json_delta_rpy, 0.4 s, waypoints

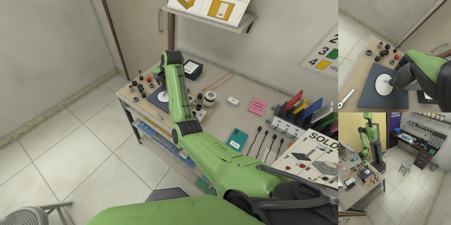R 661 -22 146, -1 -9 -100, 86 50 -5, 10, tips 15 29 125, 15 65 126, 6 43 74, -10 40 66. Base. Camera 122 -8 654, 57 -6 -82, -11 -99 0

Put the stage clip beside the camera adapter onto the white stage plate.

{"arm": {"position": {"x": 0.2, "y": 0.9, "z": -0.1}, "rotation": {"roll": -0.1, "pitch": 0.0, "yaw": 0.0}, "thumb": {"thumb_x": 0.3, "thumb_y": -0.8, "thumb_z": 0.1}, "index": {"index_x": -0.1, "index_y": 0.4, "index_z": -0.1}, "middle": {"middle_x": -0.1, "middle_y": 0.2, "middle_z": -0.6}, "ring": {"ring_x": 0.0, "ring_y": 0.0, "ring_z": -0.4}}, "base": {"forward": 0.0, "left": 0.0, "turn_left": -1.6}}
